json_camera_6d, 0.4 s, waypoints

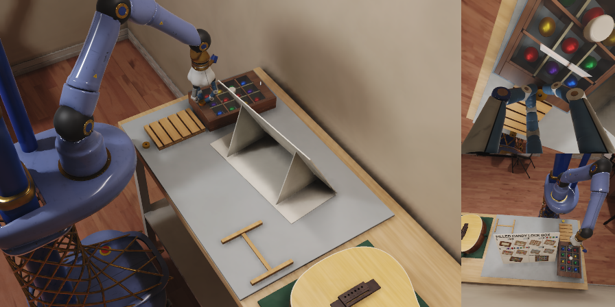R -98 -191 2026, 0 67 74, 53 63 -57, 10, tips 0 -10 144, 11 11 146, -10 -9 139. Base. Camera 1441, 0 -68 -73
{"arm": {"position": [-0.098, -0.191, 2.026], "rotation": [0.846, -0.398, 0.355, 0.533, 0.626, -0.569], "gripper": 0.010, "thumb": [0.000, -0.010, 0.144], "index": [0.011, 0.011, 0.146], "middle": [-0.010, -0.009, 0.139]}, "base": [0.000, 0.000, 0.000]}

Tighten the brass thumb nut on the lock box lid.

{"arm": {"position": [-0.100, -0.189, 2.025], "rotation": [0.936, -0.261, 0.237, 0.353, 0.691, -0.631], "gripper": 0.006, "thumb": [0.000, 0.006, 0.134], "index": [-0.014, -0.005, 0.127], "middle": [0.011, -0.006, 0.130]}, "base": [0.000, 0.000, 0.000]}
